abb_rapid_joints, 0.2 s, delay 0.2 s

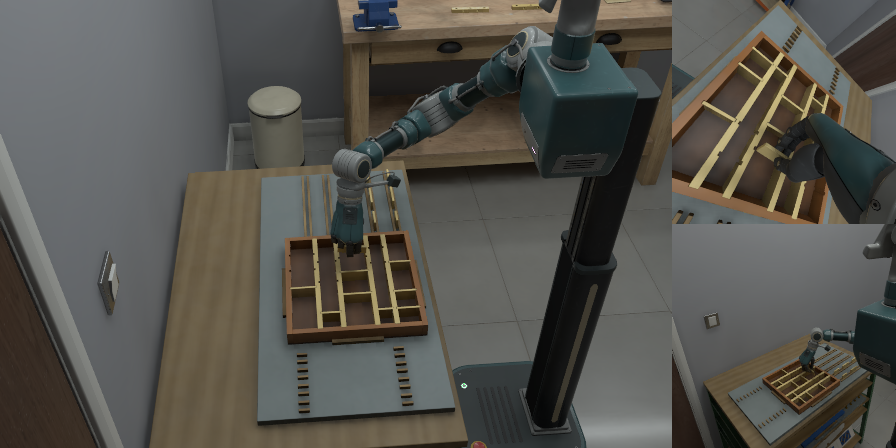R joints 34 31 -51 95 54 -77 -42, 479 -65 915, 5 -29 -96, 10 95 -28, 1, tips 15 39 124, 24 55 125, 7 55 125, -10 42 56, -22 42 51. Torso joints 864. Base. Camera 574 1251 2147, -3 -75 -66, -100 6 -2
MoveAbsJ [33.5,30.6,-50.7,95.0,54.3,-76.6,-41.6], vmax, fine, tool0;
g_MoveTo 0.9;
Set_thumb [15.4,38.8,124.3];
Set_index [24.0,54.7,125.0];
Set_middle [7.2,54.7,125.3];
Set_ring [-9.8,42.2,56.5];
Set_little [-21.8,41.6,51.2];
Set_torso [863.9];
Set_base [0.0,0.0,0.0];

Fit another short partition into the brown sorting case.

MoveAbsJ [31.9,30.7,-50.3,93.7,56.1,-73.4,-45.0], vmax, fine, tool0;
g_MoveTo 0.0;
Set_thumb [17.1,55.7,117.9];
Set_index [22.1,47.3,122.5];
Set_middle [5.7,46.4,121.2];
Set_ring [-10.0,41.7,56.5];
Set_little [-21.2,41.1,51.5];
